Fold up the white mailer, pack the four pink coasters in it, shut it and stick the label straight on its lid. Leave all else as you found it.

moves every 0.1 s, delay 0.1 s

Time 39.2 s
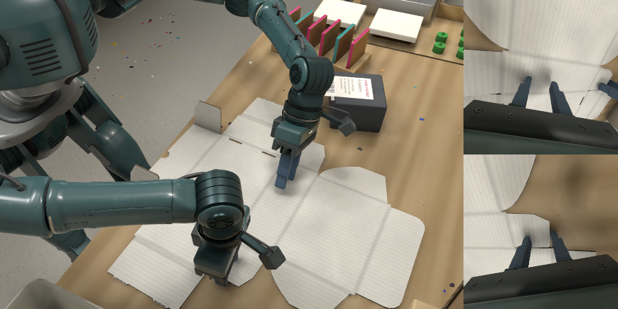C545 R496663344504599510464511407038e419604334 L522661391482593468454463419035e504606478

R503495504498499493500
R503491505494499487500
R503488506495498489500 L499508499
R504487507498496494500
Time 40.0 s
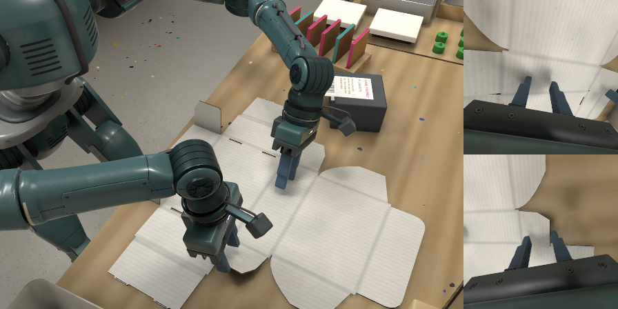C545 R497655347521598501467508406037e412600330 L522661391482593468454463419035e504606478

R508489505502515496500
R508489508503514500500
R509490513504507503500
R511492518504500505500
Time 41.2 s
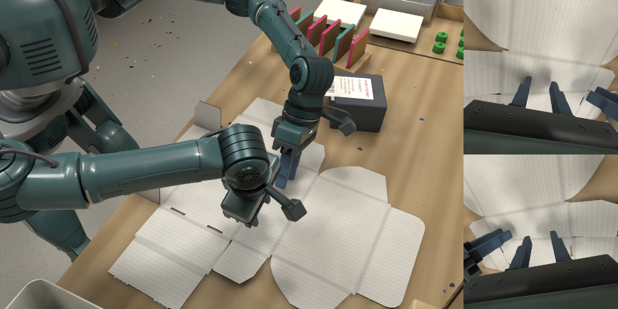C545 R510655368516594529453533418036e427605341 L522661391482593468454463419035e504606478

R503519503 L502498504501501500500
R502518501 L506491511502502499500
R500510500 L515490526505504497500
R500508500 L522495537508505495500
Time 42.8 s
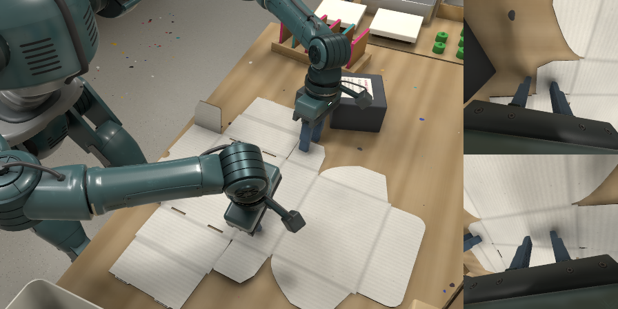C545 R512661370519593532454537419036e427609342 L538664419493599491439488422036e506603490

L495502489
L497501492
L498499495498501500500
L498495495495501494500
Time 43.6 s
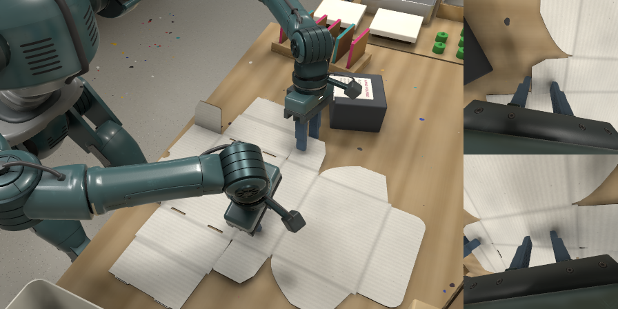C545 R512661370519593532454537419036e427609342 L536659417506598484436492424037e507601495

L495488491497499498500
L495489489495494498500e500493501
L496490489493488497500e500492502
L497490489495485500500
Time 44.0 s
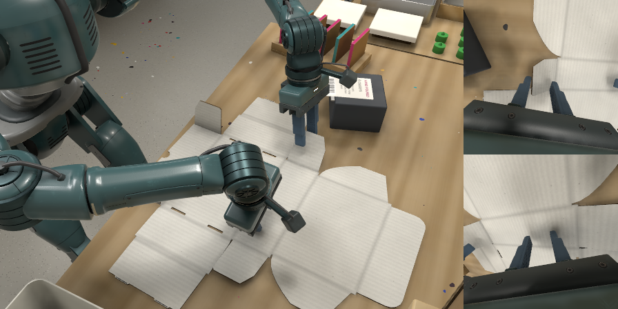C545 R512661370519593532454537419036e427609342 L535654413513597479440491420036e507598496

L496489488497486503500
L494489485500493505500
L491491482503500506500
L488496478502504509500
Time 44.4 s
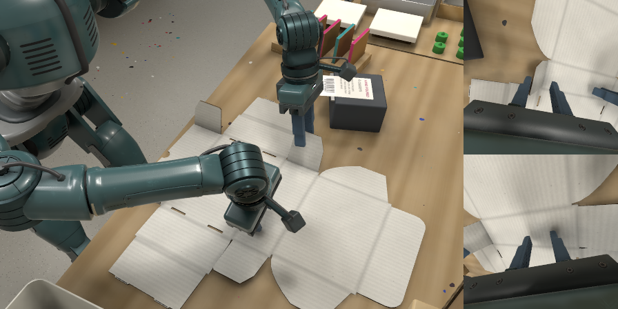C545 R512661370519593532454537419036e427609342 L532649408512597479454487412036e506596493

L486502476500506512500
L487509477498504514500
L488513477496502515500
L490517480494501511500
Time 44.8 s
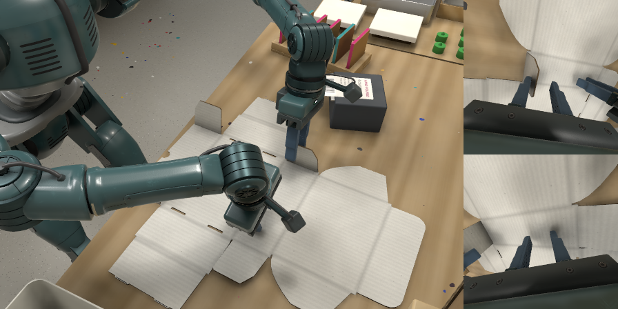C545 R512661370519593532454537419036e427609342 L526650398492597478451477416036e505598481

L491518483492500507500
L494519488493500504500e500511502
R500506500 L496519492495500503500
R497498496500499501500 L499518496
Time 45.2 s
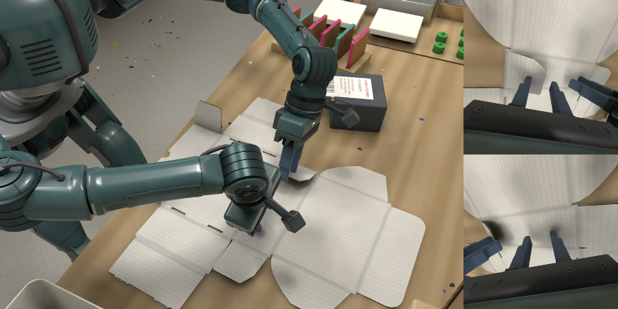C545 R512661370519593532454537419036e427609342 L523658391482593469454464419036e505605478

R493491489498498502500 L500517498
R485491474494497503500 L500514499
R479496462491495504500e486487487
R476501457490494505500e485488487
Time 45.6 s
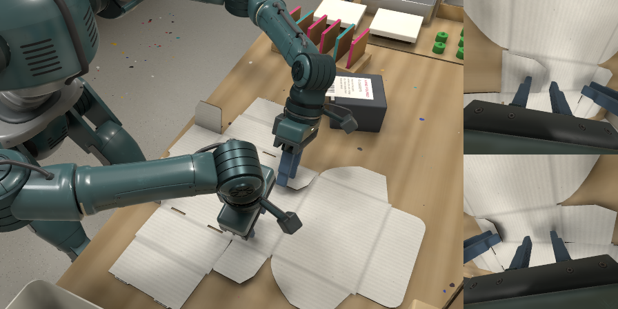C545 R507658363515595526456530415036e425607340 L523660391482593467454462419035e504607478

R477502458491494505500
R479505462491494505500
R482510468492495504500 L500514499
R491514482496497503500
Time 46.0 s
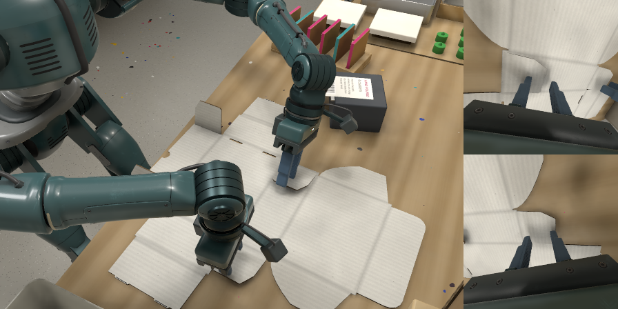C545 R497659345506599514463515408036e419603334 L523660391482593468454463419035e504607478

R498517493
R501512499
hold
hold
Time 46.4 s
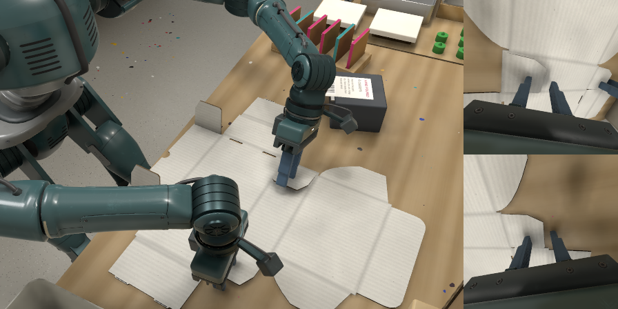C545 R495663342505599511464512407036e418605334 L523660391482593467454463419035e504607478

R502504502
R504503506500499500500
R506503509
R507502510
R505501506
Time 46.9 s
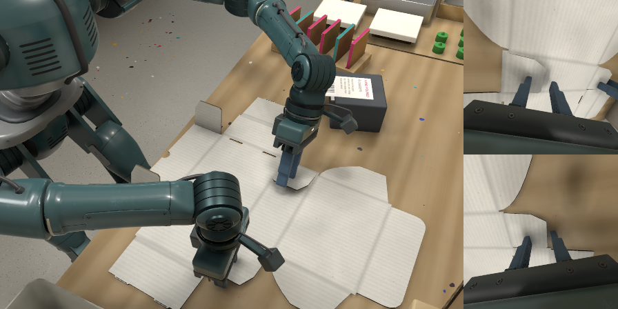C545 R496663344505599510465511407037e419605334 L523660391482593468454463419035e504607478

R504499503501499499500
R504496503497499493500
R504492504494499487500
R503489505495498489500
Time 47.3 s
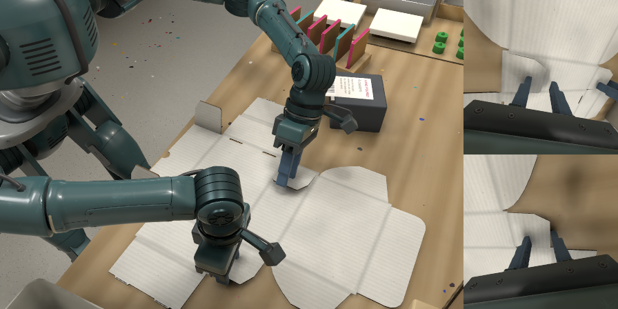C545 R497663345508599508465510407038e417604333 L523660391482593468454463419035e504607478

R503487506498497494500
R505487507499498496500
R506488508500501497500
R507489508500507495500
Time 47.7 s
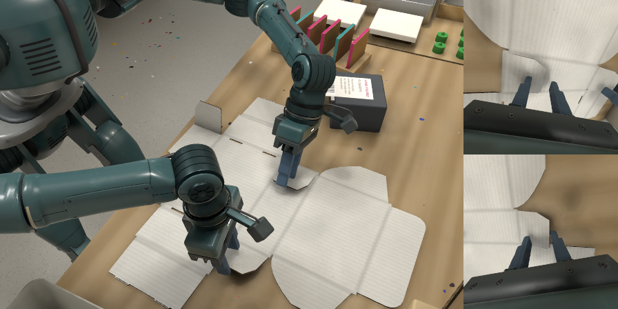C545 R497657346520598502469508405037e413602330 L523660391482593468454463419035e504607478

R508490508500512493500
R508490507502515496500
R509489508504514499500
R511490513504507503500
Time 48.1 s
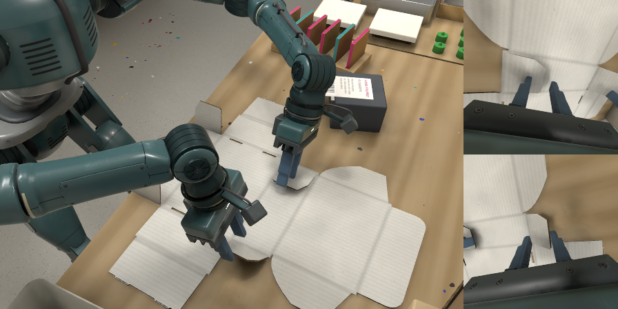C545 R500652350527596498455511411036e412599330 L523660391482593468454463419035e504607478

R512492517505500506500
R513497521507496506500
R514503523510494505500
R515509524514496505500
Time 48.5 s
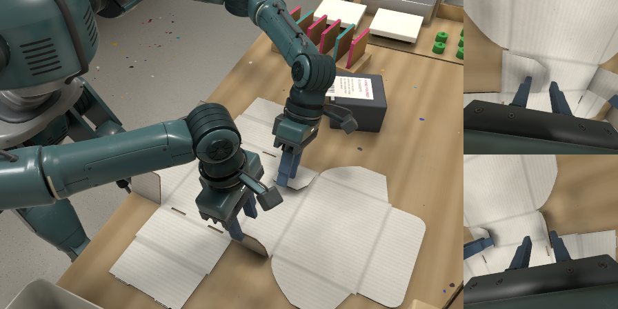C545 R504648357520598505450515414036e420598335 L523660391482593468454463419035e504607478

R515513522515498504500
R513517518513499501500
R511519516511500497500
R508520511507501496500
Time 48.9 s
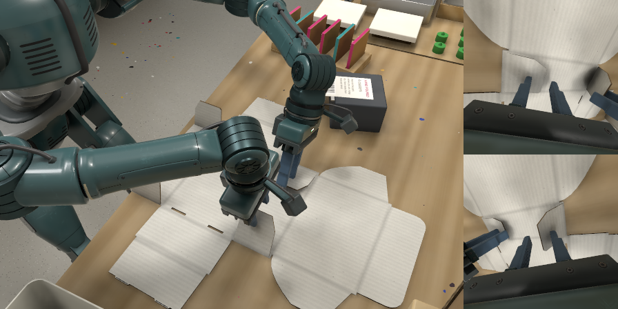C545 R510653367515596525453529417036e427604342 L523660391482593468454463419035e504607478

R505519506504500497500
R503514502502500499500
R502508500
hold
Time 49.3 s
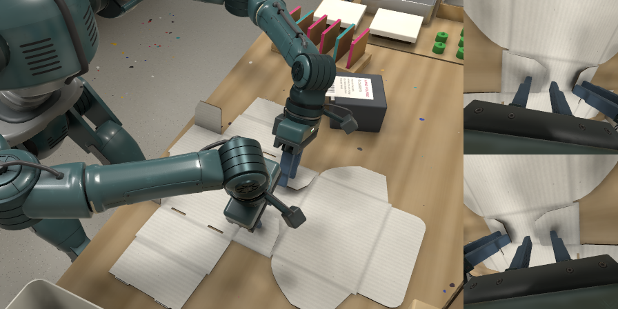C545 R512659371519593532454537419036e427609342 L523660391482593468454463419035e504607478

hold
R501496497 L501501500
R500488494499500501500 L503488502501500500500
R496481488494500503500 L507478509505500497500
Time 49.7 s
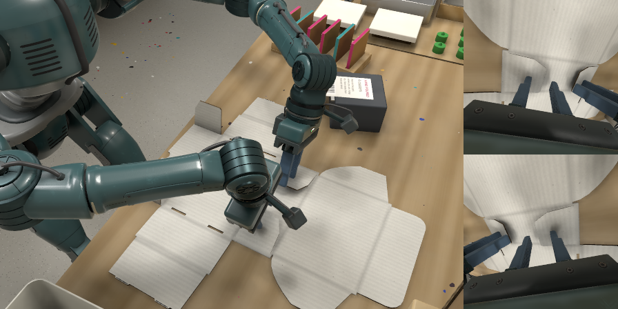C545 R512658370518593532454537419036e427609342 L523659391481593468454463419036e504606478

R490478483489500505500 L510475517509500493500
R487481478485501502500 L513480523508499487500
R483485476483502498500e483477485 L514486525506498484500
R473486488485501502500 L512493517505499490500
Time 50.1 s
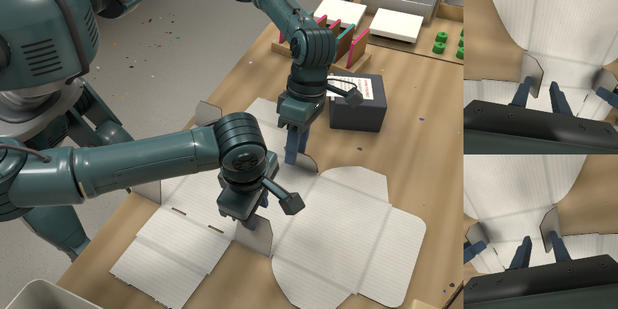C545 R508650362516598515452521415036e426601340 L528650399495598478451479415036e505599480

R463486502488500508500 L508500506505500497500
R456490514490500507500 L507504500505500501500
R453494520492500501500 L506504499505500502500
R452497524493500496500 L506504500506500502500
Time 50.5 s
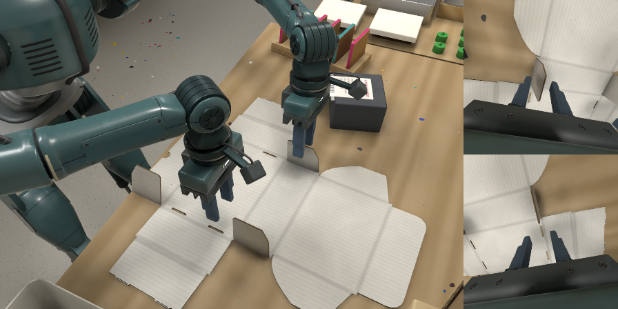C545 R491645363510599497451502413036e418593334 L531650402500599486451488414036e505596481

R453499526494500493500 L507504499507500502500
R454501527495500492500 L508505499507500502500
R455504527496500492500 L508505500506500502500
R461512524497500494500 L506503500505500501500
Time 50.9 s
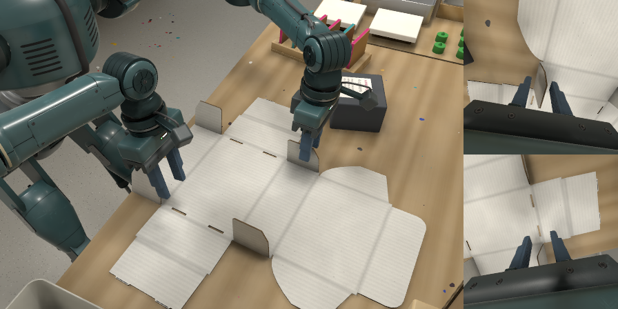C545 R470644374521597488451500413036e406590328 L534652401496600496451495413036e503597472

R467518521498500496500e495504497 L505502500504500501500
R474520516499500498500e499504499 L504503500504500501500
R482516511 L504503500504500501500
R491508506500500500500
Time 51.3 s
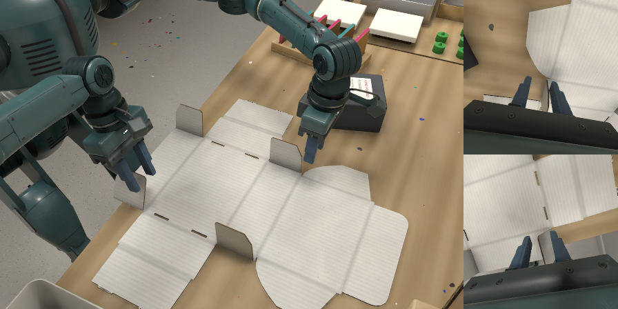C545 R457651382527595485451500413036e403592326 L536653402494600502451499413036e500598465

hold
hold
hold
R496500494500498500500 L496500493500498500500
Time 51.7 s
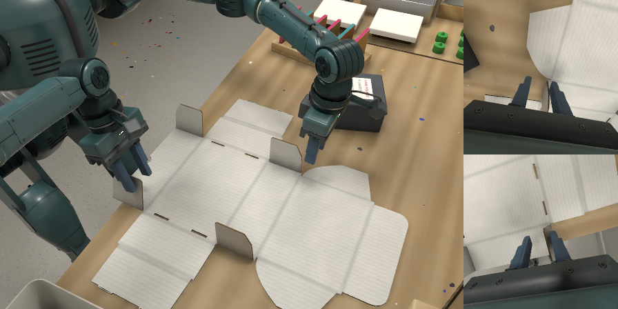C545 R455653383527595485451500413036e403592326 L537653402494600503451500413036e499598462

R492500488500497500500 L491500488500496500500
R488501490500497500500 L485500493
R486500495500498500500 L483501502e507495518
R485500501 L484501508499499500500
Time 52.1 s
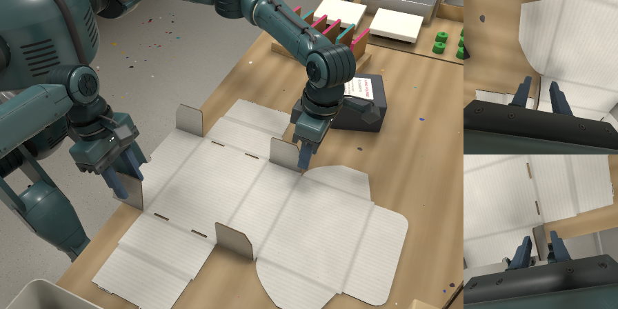C545 R451653380528595486454500411036e397593324 L532653399494600503454500411036e498598461

R486500503 L485500508
R491500502 L491500504
R497500501 L497500501
hold
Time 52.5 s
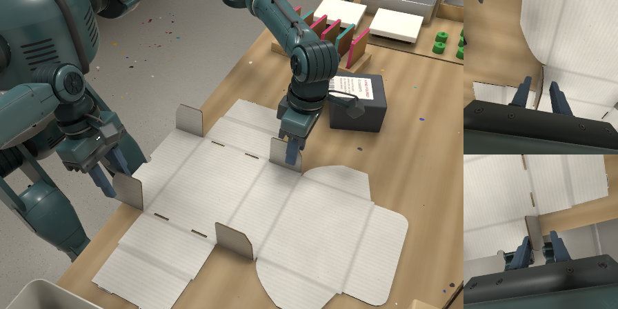C545 R446653380528595486454500411036e394593323 L527653401494600503455500411036e502597469

hold
R500500500500500500464 L500500500500500500464
hold
hold
hold
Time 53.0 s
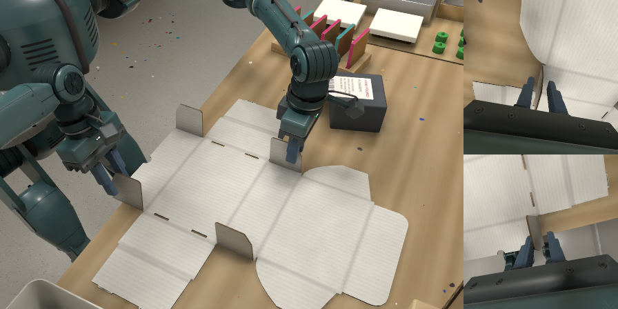C545 R446653380528595486454500411022e394593323 L527653401494600503455500411021e502597469

hold
hold
hold
hold
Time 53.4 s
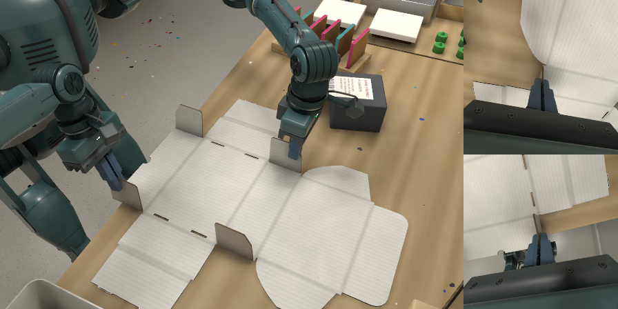C545 R446653380528595486454500411003e394593323 L527653401494600503455500411002e502597469

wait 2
R504500502 L504500501500501500500
R508500505500501500500 L509500501
R511500508500502500500 L513500502500502500500
R513500509500502500500 L515500503500503500500
R512500508500502500500 L514500503
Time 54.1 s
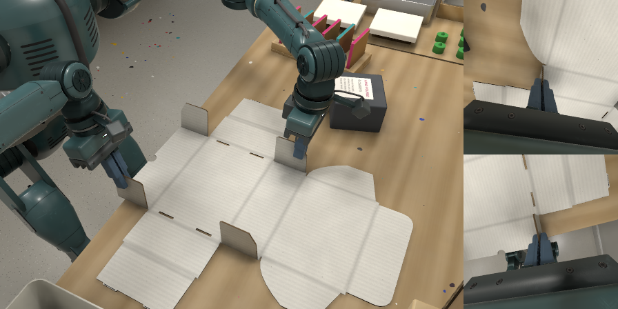C545 R449653382527595486453500412003e399593324 L530653402494600503453500412002e501597468

R509500506 L511500502501501500500
R505500503
hold
hold
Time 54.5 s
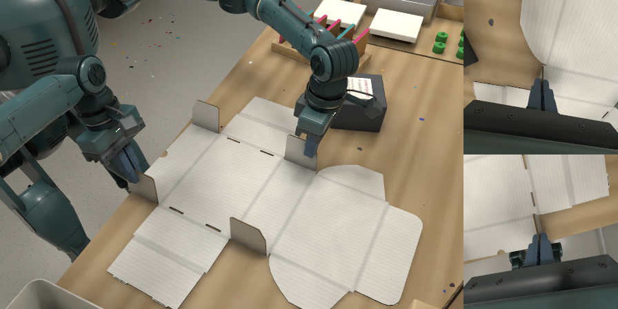C545 R453653385527595485451500413003e404593326 L535653402494600503451500413002e500598465

R501499499501500503504 L500498500498500497504
R502498498503500506500 L499497500496500494500
R503497497505500510500 L497495502495500491500
R505496496507500513500 L495493503493500488500
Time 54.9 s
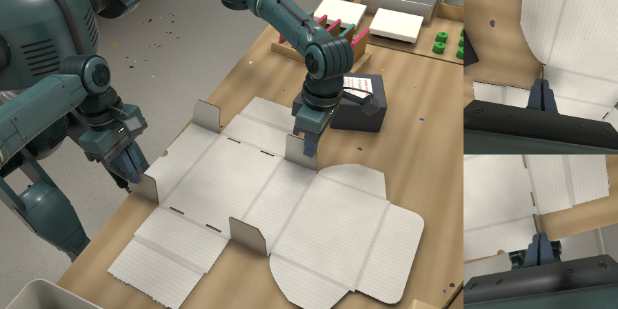C545 R454652385523596487451500413003e404593326 L535653403498600501451500413003e502597469

R507495496510500516500 L492492504490501484500e509487538
R508494496511500518500 L490493505489501482500e506485539
R510496495511500519500 L488493506489501481500e504490534
R512497494511500519500 L487494506489501481500e503495531
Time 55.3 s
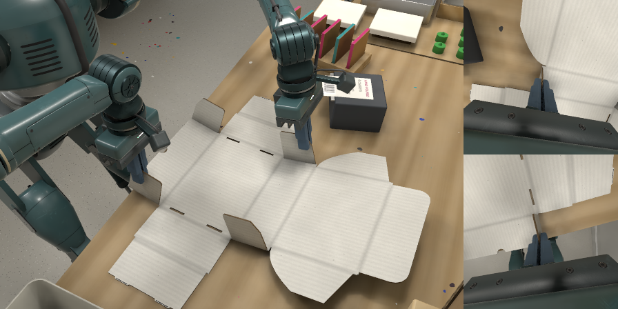C545 R457650383499600500452500412003e406593327 L532649404523597488452500412003e505592484

R513500493510501516500 L486496506488502481500e501495526
R514503493507501511500 L484498505489502482500e501500522
R515505492503501505500 L482500506493502489500e500501514
R516508491 L481503506497502496500
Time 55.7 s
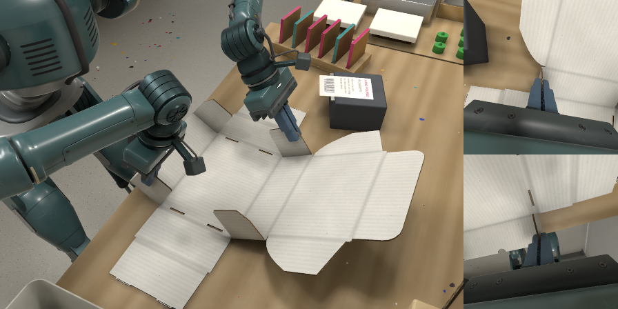C545 R461648380474595514452500412003e413596331 L527647408552581473453501412003e506590496

R516510492500501498504 L480506506
R516511492498501496500 L480508507501503502504
R516513492496502494500 L481511507501503503500
R516514492495502491500 L481512506
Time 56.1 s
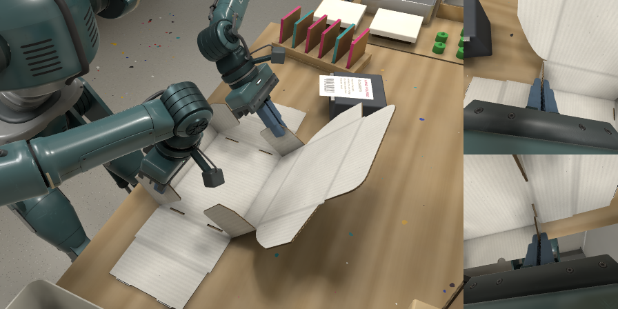C545 R467650377473595514453500412003e416597333 L521647411556577470453500412004e506590499

R514514493495501491500 L483513505
R512514494496501491500e497499498 L484514505
R511514495496501492500 L486514504
R510513496496501492500 L488514503
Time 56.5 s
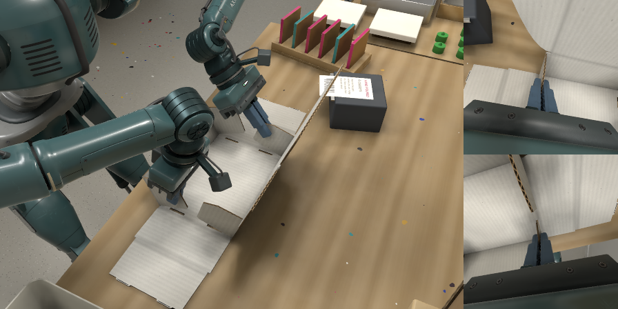C545 R473654374483598509452500412004e416597332 L515651414556577470453500412003e506592501

R507512497497501494500 L491512502
R505510498498501496500 L493510501
R503507500498501497500 L495508500
hold
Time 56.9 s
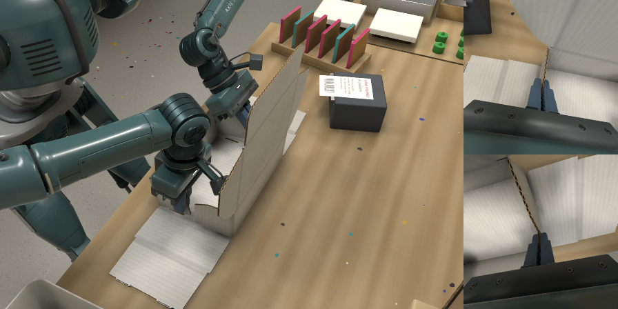C545 R475657372491599505452500412004e415598332 L512654416555578470453500412003e506594501

hold
hold
L499505499498501496490
L500506499495500490500e501507496
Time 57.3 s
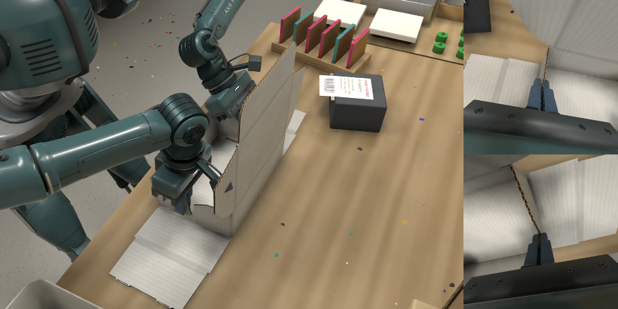C545 R476657372492600504452500412003e415598332 L512655416555578470452500412003e506594501

L500507499493499487500e501511493
R501503500 L498509499493499486500e502513492
L496511500496500491500
hold
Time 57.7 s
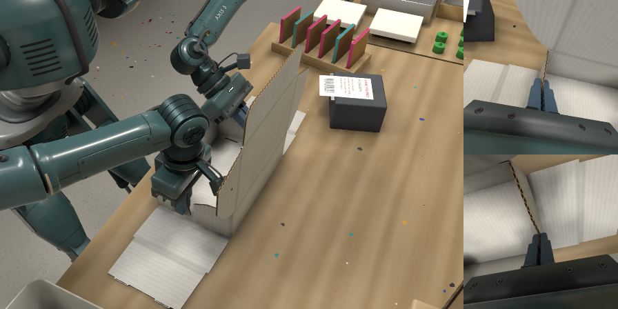C545 R475658372492600504452500412003e415598332 L513654415569563464454499411003e506596499

hold
L496513501501501499500
L496513501500501498500
L496513501499501497500
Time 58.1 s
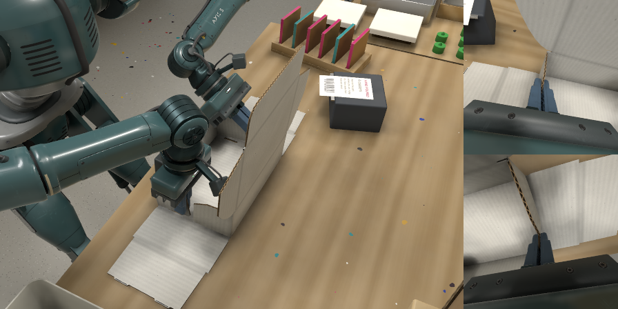C545 R475658372492600504452500412003e415598332 L513653415571561464455499411003e506597499

L496512501499502497500
hold
hold
R502501501500501499533
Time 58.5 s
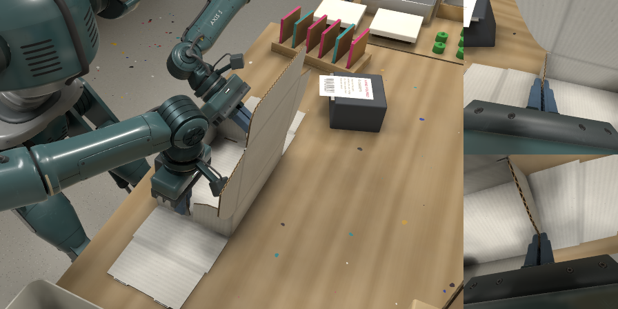C545 R475658372492600505452500412003e415598332 L513653415572558462455499411003e506597499

hold
hold
hold
hold
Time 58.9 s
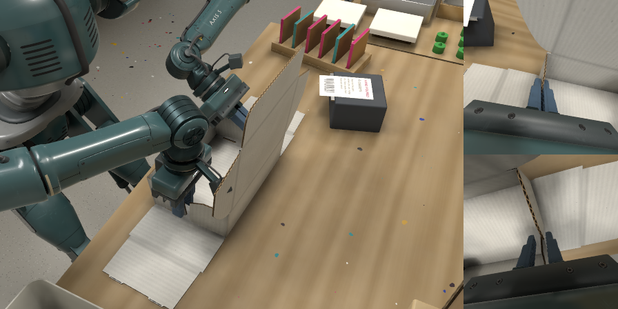C545 R476658373492600505451501413025e415598332 L512653415572558461453499412003e506597499

L499513502501500499500
R500498499
R499485499499499498500
R497471499498499497500
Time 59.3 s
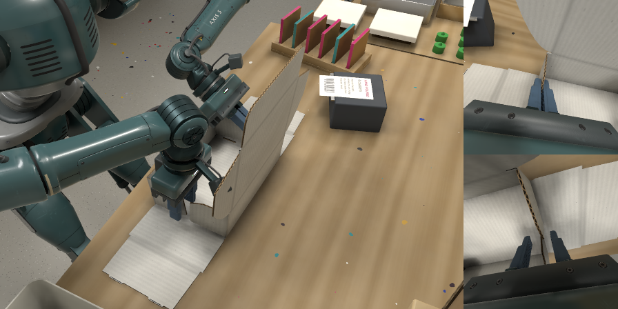C545 R476658373493600505451500413036e415598332 L512653415572558461453499412002e506597499

R495461495497498495500
R492461488498497495500
R487476470501496496500
R483496453504495497500
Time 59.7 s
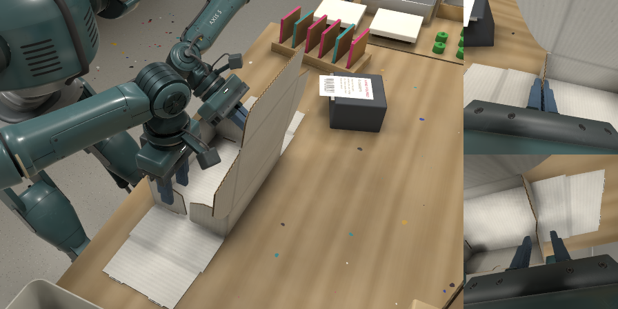C545 R473643370500600501454501411036e409591329 L512653415572557461453499412002e506597499

R481507444505494498500e456509482
R481511443505493498500e458509486
R483519451505494498500
R487528461504496499500
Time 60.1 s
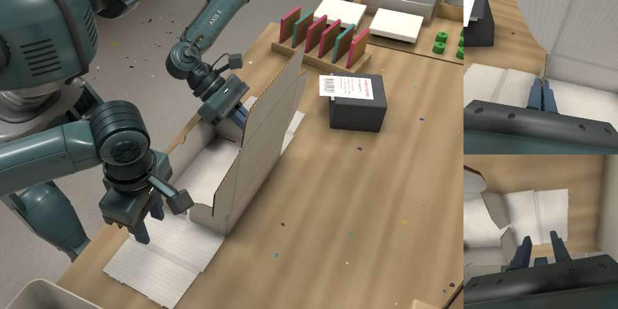C545 R465643347503600508462509408036e391594322 L512653415572557461453499412002e506597499

R494537478
R499542494
R500536500
R501523500
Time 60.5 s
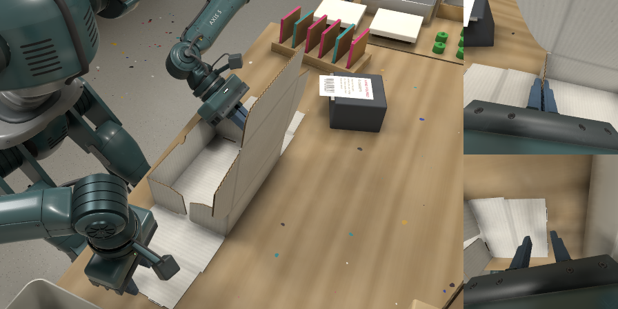C545 R462658336504599512466513407036e385601320 L512653415572557461453499412002e506597499

R501511500
hold
hold
R497503504
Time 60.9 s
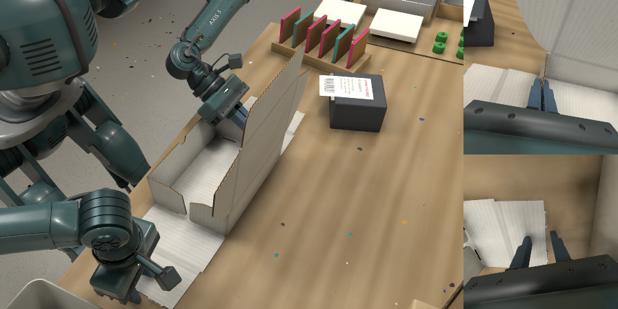C545 R462664336504599511466512407036e385603320 L512653415572557461453499412002e506597499

R495503509
R497503511501500500500
R501503511
R502501508
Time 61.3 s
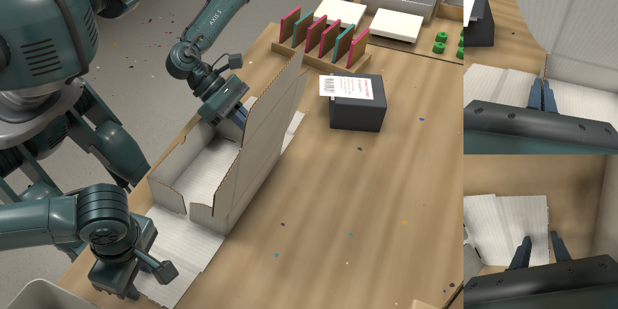C545 R461664339505599510466511407037e384603320 L512653415572557461453499412002e506597499

R502499506501500499500
R502495505498499493500
R502490505495499488500
R503484506495499488500e483492499
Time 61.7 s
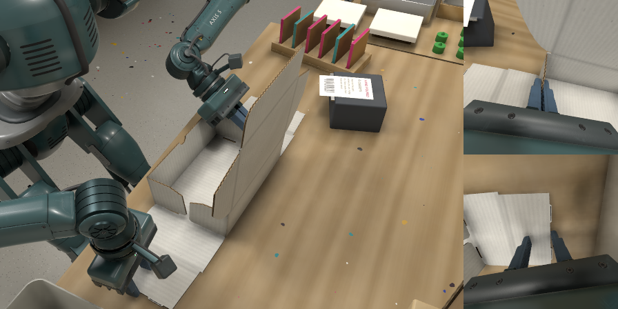C545 R461663340509599508466510406038e382603319 L512653415572557461453499412002e506597499

R504480507497499491500
R506477509498504493500
R508473511500511493500
R511470512502516495500
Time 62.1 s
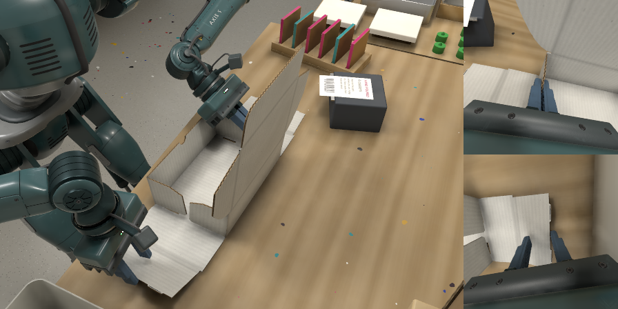C545 R461655342523597501466509406036e377600319 L512653415572557461453499412002e506597499

R512467514504517498500
R514466520503510500500
R516466525501502501500
R519470533501497502500
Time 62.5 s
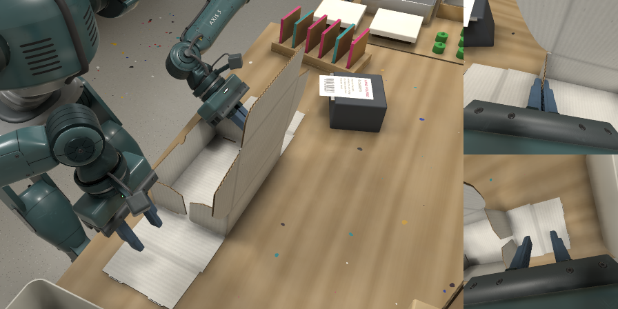C545 R466641349527596499448514416036e382596320 L512653415572557461453499412002e506597499

R523476539501495503500e540482512
R526485545501495504500e546483517
R526494545501495503500e543489518
R527500536502496495500
